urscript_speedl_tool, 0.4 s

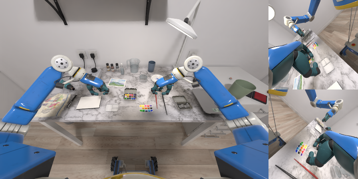R 146 393 350, -7 100 -3, -100 -7 1, 12, tips 18 28 106, 17 67 108, 6 44 74. L -186 381 337, 9 100 0, -100 9 0, 13, tips 17 -27 107, 17 -67 108, 6 -44 74. Base. Head 0 45. Camera 518, 0 71 71, 100 0 0

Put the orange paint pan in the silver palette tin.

speedl(in_tool([0.030, -0.091, -0.033, -0.02, -0.08, -0.01]), a=5) # right
rq_move(222) # right
set_thumb([0.000, 0.000, 0.000]) # right
set_index([0.000, 0.000, 0.000]) # right
set_middle([0.000, 0.000, 0.000]) # right
speedl(in_tool([0.000, -0.001, 0.000, 0.00, 0.00, 0.00]), a=5) # left
rq_move(219) # left
set_thumb([0.000, 0.000, 0.000]) # left
set_index([0.000, 0.000, 0.000]) # left
set_middle([0.000, 0.000, 0.000]) # left
set_base([0.000, 0.000, 0.000])
set_head([0.00, 0.00])
